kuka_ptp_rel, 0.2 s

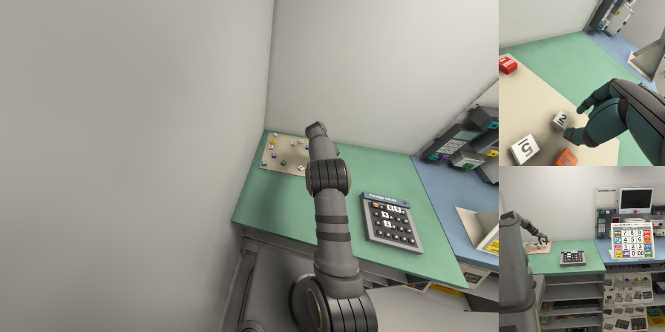R joints -19 53 -22 63 -24 60 109, 634 -39 48, 21 1 -98, 5 -100 0, 16, tips 12 19 105, 13 59 105, 6 36 63. Torso joints 470. Base. Camera 14 179 637, 62 16 -77, 26 -97 0

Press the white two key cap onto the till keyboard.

PTP_REL {A1 0.02, A2 -0.03, A3 -0.02, A4 0.08, A5 0.00, A6 -0.07, A7 -0.01}
GRIP(15.3)
